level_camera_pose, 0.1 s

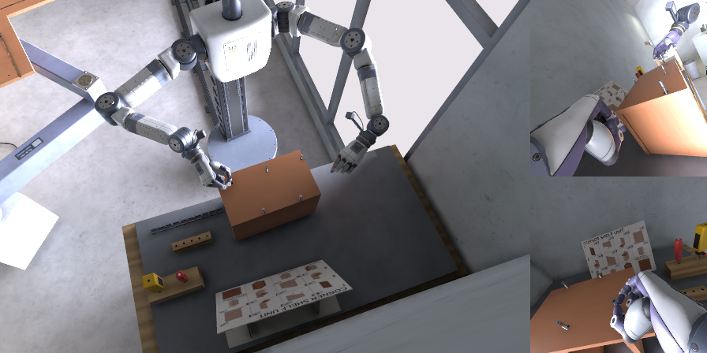R -119 1161 537, 82 58 0, 0 1 -100, 0, tips 17 36 106, 19 53 108, 7 43 68, -10 41 60, -22 40 55. L 255 1191 591, -43 83 -36, 53 55 64, 0, tips 21 -44 80, 18 -48 125, 6 -44 74, -10 -40 66, -22 -38 59. Base. Camera 1412, 0 90 43, 100 0 0
R470790384582558500500501400000t500500500i500500500m500500500r500500500l500500500 L564798398457583464553555564000t500500500i500500500m500500500r500500500l500500500 B500500500

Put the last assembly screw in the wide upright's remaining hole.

R470792384582558500500501400000t501503498i500498498r501500500l501500500 Lr500500501
